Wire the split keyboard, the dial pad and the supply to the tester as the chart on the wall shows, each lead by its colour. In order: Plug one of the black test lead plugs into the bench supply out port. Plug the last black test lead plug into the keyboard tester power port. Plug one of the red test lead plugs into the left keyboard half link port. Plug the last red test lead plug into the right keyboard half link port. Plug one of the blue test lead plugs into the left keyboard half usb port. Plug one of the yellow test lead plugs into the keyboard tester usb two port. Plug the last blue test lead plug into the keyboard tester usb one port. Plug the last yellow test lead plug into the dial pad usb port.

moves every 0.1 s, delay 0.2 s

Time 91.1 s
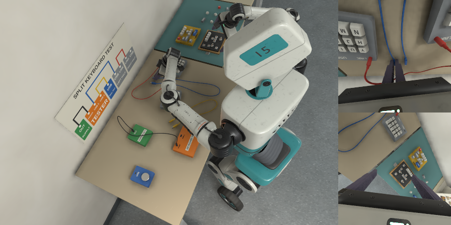C560 R531762506473591530477463590128e616732499 L435802481448585511479500402006e467739398

L515488497e496498497
L531473491502498499500e491493494
L542458483508492497500
L549451475514485493500
L547451467520479488500
L540456461524476484500e471484467
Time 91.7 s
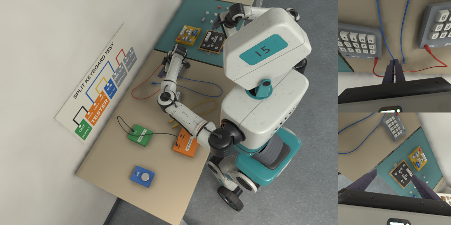C560 R531762506473591530477463590128e616732499 L447792477449585514484506402006e463737395

L529466459526475480500e468484457
L520476459525476477500
L509485461524477474500
L499492463523479472500
L489497466522480470500e483534422
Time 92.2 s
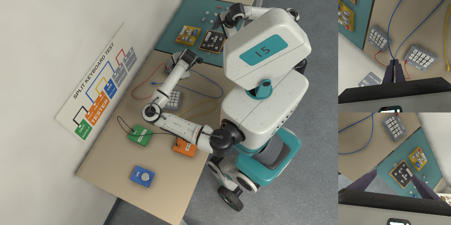C560 R531762506473591530477463590128e616732499 L466772460463587533526544414006e448732374

L482502468521482469500e493534413
L478509471520484467500
L476513474520486466500
L474518477518489466500
L474523480517491467500
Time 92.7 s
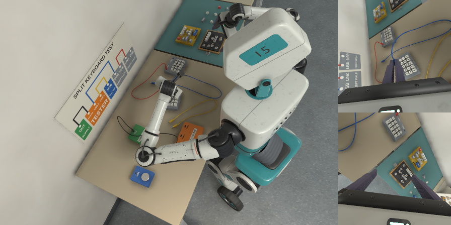C560 R531762506473591530477463590128e616732499 L461771439496577563581539457006e442748331

L476529485513493475500
L481533490507495485500
L490528495503497493500
L497518498501499498500
L500509499
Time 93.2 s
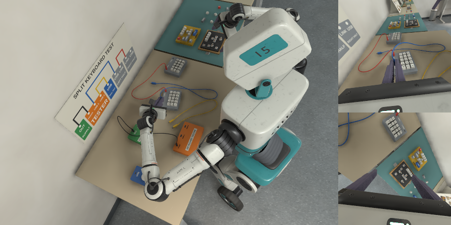C560 R531762506473591530477463590128e616732499 L448785429518554582597502477006e452747300

L501505500
hold
hold
hold
L502502500
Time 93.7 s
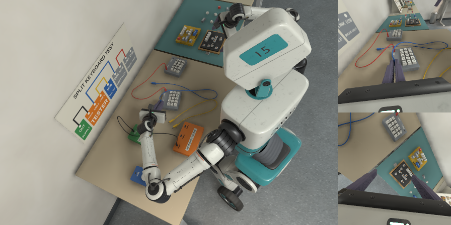C560 R531762506473591530477463590128e616732499 L447790429518553583598500478006e453749300

L502504500
L501505500
L500505500
L501506500
L501507499499500500500
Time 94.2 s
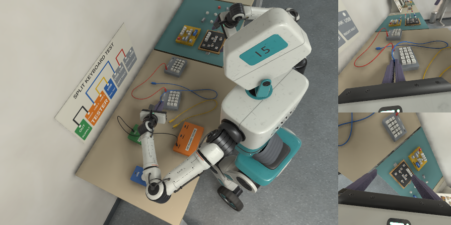C560 R531762506473591530477463590128e616732499 L448792429518553583598500478006e453749300

L501507499498500500500
L501509498
hold
hold
hold
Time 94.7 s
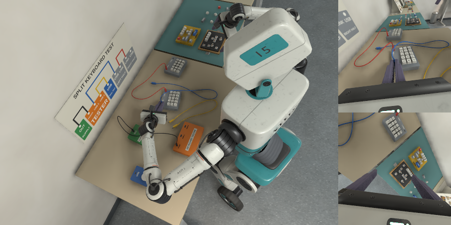C560 R531762506473591530477463590128e616732499 L448793429518552583598501479006e453750300

L501509499497500499500
L502511499
L502515498496501500500
L502518497495501499500
L503516497
L503518497
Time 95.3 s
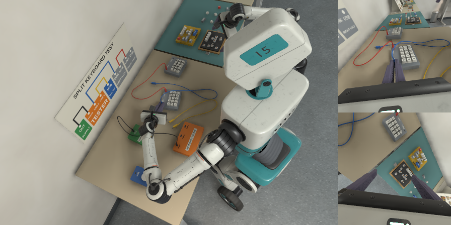C560 R531762506473591530477463590128e616732499 L448794429518553583598500479006e453750300

hold
L503517497
L502511498497501500500
L501504500498501500500
L501501500499501500500
L501498501500500500500
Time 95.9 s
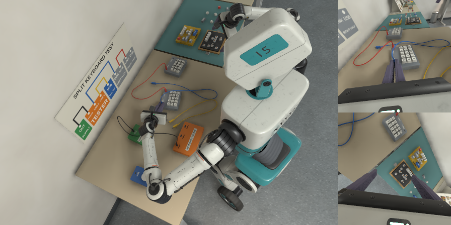C560 R531762506473591530477463590128e616732499 L448794429518553583598500479006e453750300

hold
hold
L501498500500500500513
hold
hold
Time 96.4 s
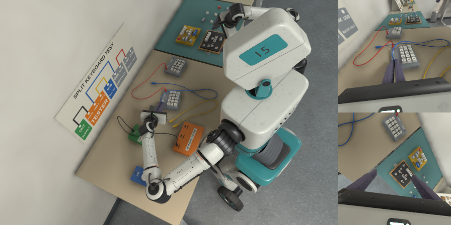C560 R531762506473591530477463590128e616732499 L448794429518553583598500479006e453750300

L500498501
hold
hold
R499500498501498500460 L500499498
R492502489505489499460 L497489490
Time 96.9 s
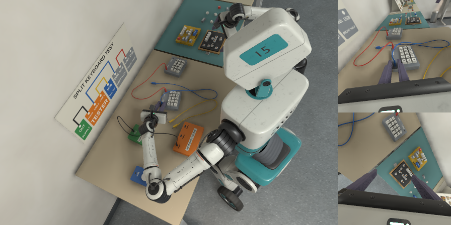C560 R531762506473591530477463590128e616732499 L448793429518553583598500479019e453750300

R484503478509477497460 L492476480497500502500
R475505463513465495500 L486463474489501505500
R469506452515457493460 L481455473481502509505
R468507448515457492460 L477460473475501513500
R469508448514459492460 L475467473472500515500
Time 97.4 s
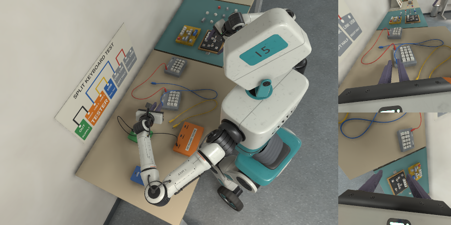C560 R525763496467589532448454572088e612733500 L445783421516560579598502478019e454741296

R468508447514458492475 L478473470470496519500
R467509444514456492500 L482480464470492523500
R466509441514455492500 L488487463477489524500
R466510440514454492500 L495493466485489522500
R466510441514453493500 L499497477492493514500
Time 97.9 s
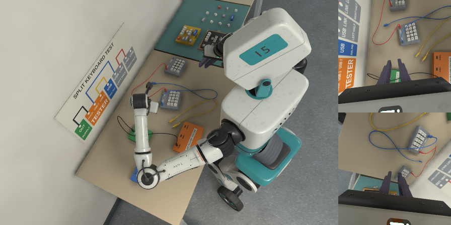C560 R506768464455586524411457488023e590732499 L433765403484593535595524478024e445740313

R467511442513452494500 L500499491497497505500
R468512443513452496500
R469513444512451498500
R470514446511451500500
R471515447510451502500
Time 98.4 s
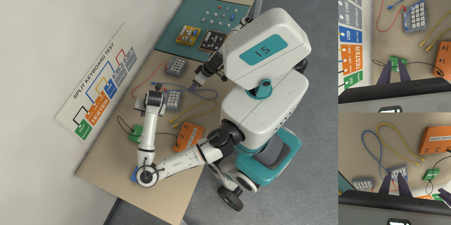C560 R488774431452588504455479413023e565730490 L432764395466591523591538484024e444738314

R472519450509451505500
R473524452508451508500
R477528462505464507500
R482529475502483504500
R488524487500495502500
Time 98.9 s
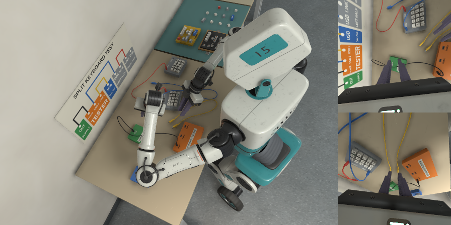C560 R473785403454586476543498410023e551734479 L433764395466591523591538483024e444738314

R494516495
R497508499
R498505500
hold
hold
